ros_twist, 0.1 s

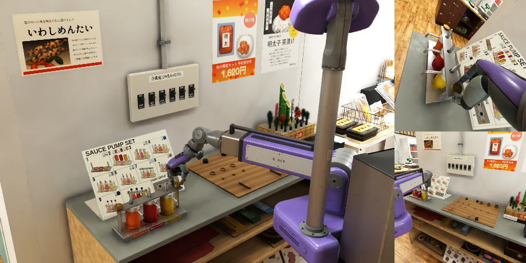R 509 431 144, -1 0 -100, 34 94 -1, 6, tips 14 28 122, 16 65 123, 7 34 82, -8 30 74, -17 31 65. Base. Camera -859 899 925, 86 -35 -36, -38 -92 0

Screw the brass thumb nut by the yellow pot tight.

twist: {linear: {x: 0.000, y: 0.000, z: 0.000}, angular: {x: -0.01, y: 0.01, z: -1.82}}
gripper: {position: 0.000}
thumb: {thumb_x: 0.000, thumb_y: 0.000, thumb_z: 0.000}
index: {index_x: 0.000, index_y: 0.000, index_z: 0.000}
middle: {middle_x: 0.002, middle_y: 0.000, middle_z: -0.011}
ring: {ring_x: 0.000, ring_y: 0.000, ring_z: 0.000}
little: {little_x: 0.002, little_y: -0.007, little_z: -0.021}
cmd_vel: {linear: {x: 0.000, y: 0.000}, angular: {z: 0.00}}
